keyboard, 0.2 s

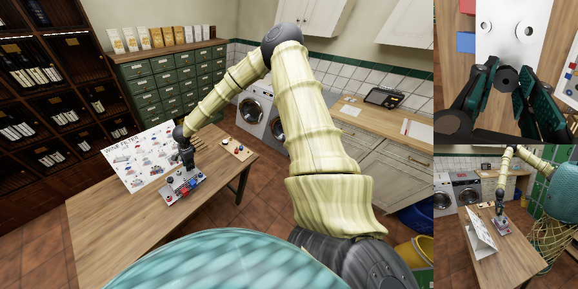R -159 660 506, 0 100 0, -55 0 83, 31. Base. Camera 812, 0 70 71, 100 0 0

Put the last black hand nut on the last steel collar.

> e23 x10
